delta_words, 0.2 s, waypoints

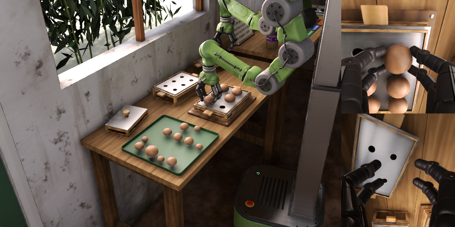R 270 829 1993, 0 100 -1, 81 0 -59, 54, tips 18 -35 146, 18 35 146, -18 34 146, -18 -35 146. L 137 892 1518, 0 100 0, -80 0 60, 34, tips 19 25 146, 18 -25 146, -18 -25 146, -18 24 146. Base. Camera 960, -3 54 84, 100 5 0

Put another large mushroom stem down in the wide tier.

R right 0 tipaway 0 open 1t500501500i500499500m500500500r500500500 L down 3 tipaway 0 close 1t500501500i500499500m500499500r500501500 B500500500
